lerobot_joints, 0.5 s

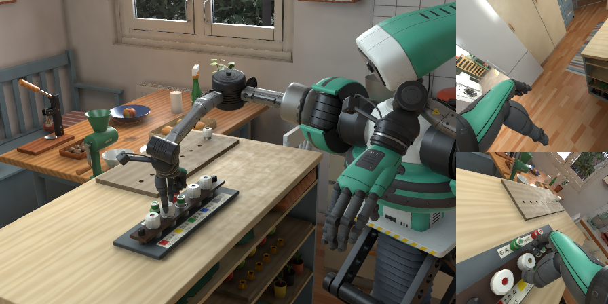R joints 118 71 -122 100 -100 112 -26, 402 -461 81, 0 0 -100, -63 -78 0, 43, tips 15 17 124, 24 76 125, 6 75 125, -10 40 66, -22 39 59. L joints 108 58 -68 122 79 -97 60, 443 170 298, 0 0 -100, -100 0 0, 96, tips 15 12 123, 21 -106 124, 4 -106 125, -13 -107 122, -28 -104 102. Torso joints 268. Base. Camera 1086 639 747, -59 -72 -38, -77 64 -2
{"right_j1.pos": 118.4, "right_j2.pos": 70.6, "right_j3.pos": -122.2, "right_j4.pos": 99.8, "right_j5.pos": -99.8, "right_j6.pos": 112.2, "right_j7.pos": -25.9, "right_grip.pos": 45, "right_thumb_x.pos": 14.8, "right_thumb_y.pos": 17.3, "right_thumb_z.pos": 124.3, "right_index_x.pos": 23.9, "right_index_y.pos": 75.9, "right_index_z.pos": 125.4, "right_middle_x.pos": 6.3, "right_middle_y.pos": 75.4, "right_middle_z.pos": 125.0, "right_ring_x.pos": -9.9, "right_ring_y.pos": 39.7, "right_ring_z.pos": 66.2, "right_little_x.pos": -21.5, "right_little_y.pos": 39.3, "right_little_z.pos": 59.5, "left_j1.pos": 107.6, "left_j2.pos": 58.3, "left_j3.pos": -68.4, "left_j4.pos": 121.9, "left_j5.pos": 79.0, "left_j6.pos": -96.6, "left_j7.pos": 60.5, "left_grip.pos": 100, "left_thumb_x.pos": 15.1, "left_thumb_y.pos": 12.0, "left_thumb_z.pos": 123.1, "left_index_x.pos": 21.1, "left_index_y.pos": -105.7, "left_index_z.pos": 124.2, "left_middle_x.pos": 4.0, "left_middle_y.pos": -106.2, "left_middle_z.pos": 125.3, "left_ring_x.pos": -12.5, "left_ring_y.pos": -106.9, "left_ring_z.pos": 121.5, "left_little_x.pos": -28.1, "left_little_y.pos": -104.4, "left_little_z.pos": 102.2, "t1.pos": 268.1, "forward.pos": 0.0, "left.pos": 0.0, "turn_left.pos": 0.0}

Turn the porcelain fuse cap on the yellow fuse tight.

{"right_j1.pos": 121.6, "right_j2.pos": 91.6, "right_j3.pos": -121.6, "right_j4.pos": 123.1, "right_j5.pos": -129.9, "right_j6.pos": 93.9, "right_j7.pos": -77.9, "right_grip.pos": 45, "right_thumb_x.pos": 14.8, "right_thumb_y.pos": 17.4, "right_thumb_z.pos": 124.3, "right_index_x.pos": 23.8, "right_index_y.pos": 75.8, "right_index_z.pos": 125.4, "right_middle_x.pos": 6.3, "right_middle_y.pos": 75.5, "right_middle_z.pos": 125.0, "right_ring_x.pos": -9.9, "right_ring_y.pos": 39.6, "right_ring_z.pos": 66.0, "right_little_x.pos": -20.9, "right_little_y.pos": 39.5, "right_little_z.pos": 58.6, "left_j1.pos": 107.7, "left_j2.pos": 58.3, "left_j3.pos": -68.4, "left_j4.pos": 121.9, "left_j5.pos": 79.0, "left_j6.pos": -96.7, "left_j7.pos": 60.5, "left_grip.pos": 100, "left_thumb_x.pos": 15.1, "left_thumb_y.pos": 12.0, "left_thumb_z.pos": 123.1, "left_index_x.pos": 21.1, "left_index_y.pos": -105.7, "left_index_z.pos": 124.2, "left_middle_x.pos": 4.0, "left_middle_y.pos": -106.2, "left_middle_z.pos": 125.3, "left_ring_x.pos": -12.5, "left_ring_y.pos": -106.9, "left_ring_z.pos": 121.5, "left_little_x.pos": -28.1, "left_little_y.pos": -104.4, "left_little_z.pos": 102.2, "t1.pos": 267.8, "forward.pos": -0.2, "left.pos": 0.1, "turn_left.pos": 0.0}
